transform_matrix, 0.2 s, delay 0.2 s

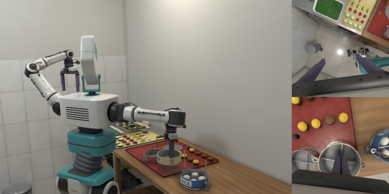R 306 -405 892, -1 0 -100, -78 -62 0, 2. L 299 395 1285, 0 0 -100, 0 -100 0, 128. Base. Camera -1226 -1109 1568, 86 49 -17, 49 -87 -3
right matrix: 0.625 -0.781 -0.005 0.306 -0.781 -0.625 0.003 -0.405 -0.005 0.002 -1.000 0.892; gripper: 0.002
left matrix: 1.000 0.001 0.001 0.299 0.001 -1.000 0.000 0.395 0.001 0.000 -1.000 1.285; gripper: 0.128
base: 0.000 0.000 0.000

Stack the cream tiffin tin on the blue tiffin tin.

right matrix: 0.708 -0.706 -0.007 0.289 -0.706 -0.708 0.002 -0.427 -0.006 0.004 -1.000 0.986; gripper: 0.000
left matrix: 1.000 0.001 0.001 0.299 0.001 -1.000 -0.001 0.395 0.001 0.001 -1.000 1.285
